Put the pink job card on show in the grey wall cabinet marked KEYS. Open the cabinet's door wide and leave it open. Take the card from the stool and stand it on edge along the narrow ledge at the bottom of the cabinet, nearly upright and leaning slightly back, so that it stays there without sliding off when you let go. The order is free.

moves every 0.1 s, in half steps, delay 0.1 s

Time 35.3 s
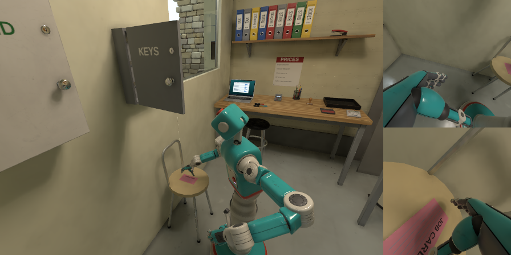C524 R487722521499600500409499541063t510479574i513581577m503583575r492583572l481580558e553666511 L522658362515560578591460514063t510508581i514431582m503430583r492430580l481431568e584619349

Ri501502497
Ri500502497
R500502500i500502497
R502512499500498500500i500502497
R502524499500496500500i500502497
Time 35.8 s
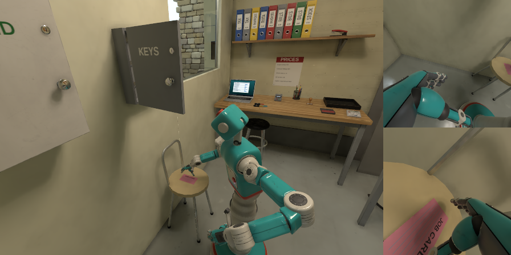C524 R487722521499600500409499541063t510479574i514581577m503583575r492583572l481580558e553666511 L522658362514560578591461513063t510508581i514431582m503430583r492430580l481431568e584619349

R503544501500494500500i500502497
R503562501500492500500i500502498
R501556502500492500500i500502498
R500538500i500502498
R500522500i500502497
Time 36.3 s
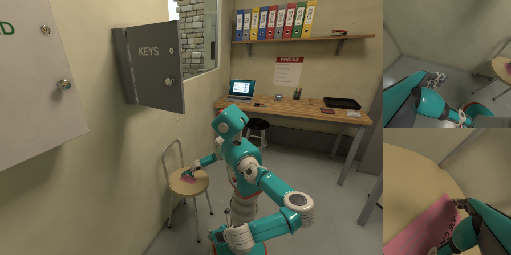C524 R487734521499600500407499536063t510479574i513581577m503583575r492583572l481580558e548669508 L522658362515560578591461513063t510508581i514431582m503430583r492430580l481431568e584619349

R502512499i501502497
R503512501i501501497
Ri501501496m500498501 L500500504
Rt500501501
Ri501500497
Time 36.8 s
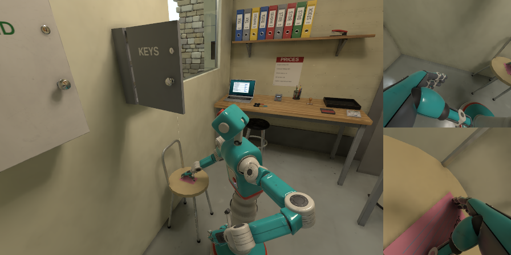C524 R487736521498600501407498536063t510478573i513583574m502584573r492583572l481580558e546670507 L522658362514560579591461513063t510508581i514431582m503430583r492430580l481431568e584619349

R504510500t500503502i500501500m500500501
R512508500499506498500t500504503i500500502
R519508500499512498500
R536506501499524498500
R553506502500534500500
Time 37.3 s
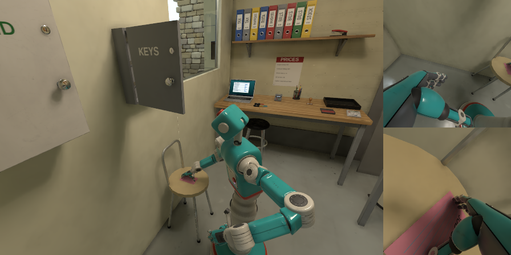C524 R488736521499600500408499539063t509479573i514584573m503586573r492583572l481580558e548671506 L522658362515560578591461513063t510508581i514431582m503430583r492430580l481431568e584619349

R565506507500538500500
R570506511500538500500
R571504515503536501500
R570504518503534501500
R569504523500532500500i500499500
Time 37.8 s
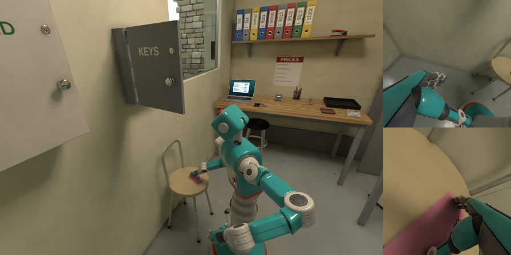C524 R505736523500600501427499568063t511478573i514583574m502585573r492583572l481580558e563674494 L522658362515560578591461513063t510508581i514431582m503430583r492430580l481431568e584619349

R568504526500532500500m500498501
R562506528502528499500
R556504526502526499500
R544504522500520500500
R529504517501512502500
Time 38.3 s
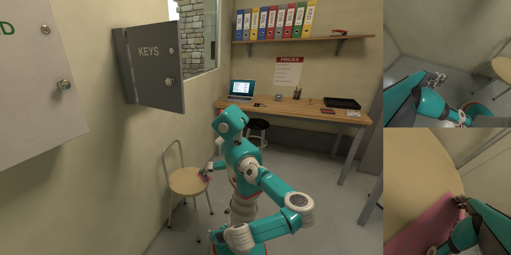C524 R519736528500600501444499583063t511478573i514583573m503586573r492583572l481580558e569674491 L522658362515560578591461513063t510508581i514431582m503430583r492430580l481431568e584619349

R516504511
hold
R504504502500502500500
hold
hold
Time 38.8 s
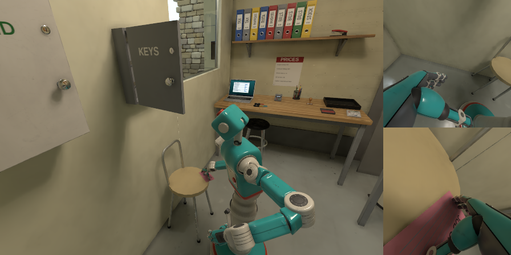C524 R522736530499600501449499586063t511478573i514582573m503585573r492583572l481580558e570673490 L522658362515560578591461513063t510508581i514431582m503430583r492430580l481431568e584619349

R504496502
R504484502
R502478503
R502476503500502500500
R511476514494522501500t500501500
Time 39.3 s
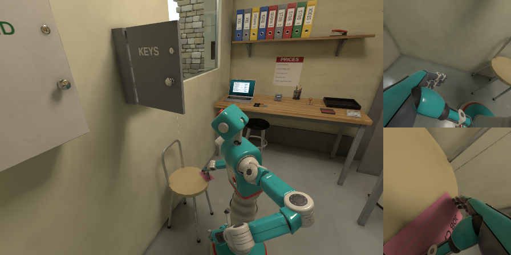C524 R523734530499600501449499586063t510482575i514582573m503584574r492583572l481580558e572672490 L522658362515560578591461513063t510508581i514431582m503430583r492430580l481431568e584619349

R521476527483546503500t500499499i500501500r500498502l501498502e504488518
R526484538475564506500t500501500i500500501m500499500e498478543
R528490549471574506500t500501501i500497502m500495503r500496503l501496503e488478552
R521490557470580504500t500502502i500495503e472490546
R515488559467580504500i500495503m500496503r500496503l500497503
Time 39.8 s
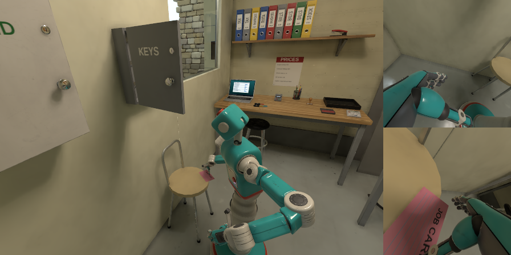C524 R527729537493599486490514599063t510483576i514582574m503582575r492581574l481577561e572668497 L522658362515560578591461513063t510508581i514431582m503430583r492430580l481431568e584619349

R510490546463576509500t500502501i500497503m500496503r500497502
R508494528460572515500t500502501i500497502m500496503r500496502l500497503
R517504501456566527500t500502501i500496503m500496503
R527514476454558540500t500503501i500494503m500495503r500495502l500496503
R539522457454552547500t500503501
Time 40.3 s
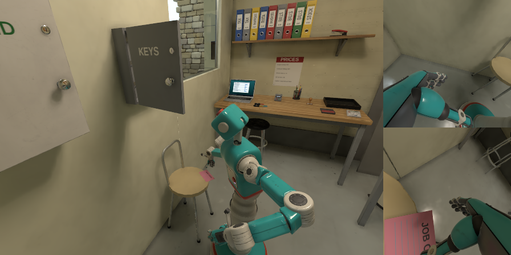C524 R530727546464586465548550572063t510486578i514576578m503575580r492575578l482573564e563669504 L522658362515560578591461513063t510508581i514431582m503430583r492430580l481431568e584619349

R548528449454550552500t500503501i500495502m500495502r500496502l500496503
R551532445454546552500t500502502i500497502
R549532446458542550500t500502502r500498501
R538526458468532539500t500504502
R525516473479520527500t500506502i500497501m500498501
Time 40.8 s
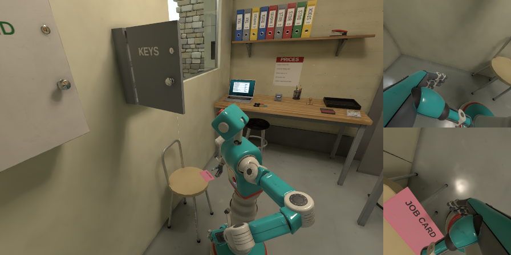C524 R542734532414538466534593518063t510489580i514570582m503569582r492570580l482569568e566671498 L522658362515560578591461513063t510508581i514431582m503430583r492430580l481431568e584619349

R512508485490510514500t500502501i500499500m500500501
R504504495m500501500
Rm500501500
hold
Ri500499501
